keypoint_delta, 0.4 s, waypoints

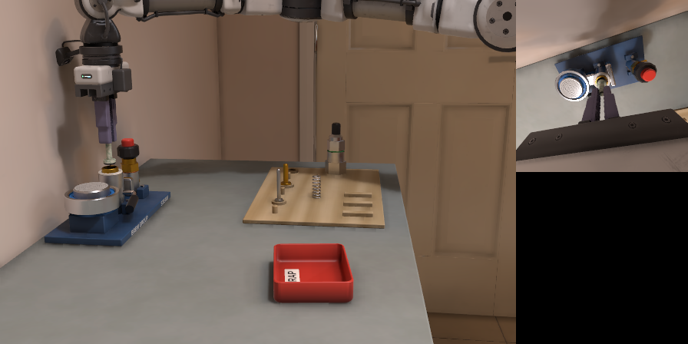R -262 208 1038, -1 100 0, 22 1 98, 8. Base. Camera 360, 0 26 97, 100 2 0

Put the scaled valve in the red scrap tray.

R556491451501500508498500491
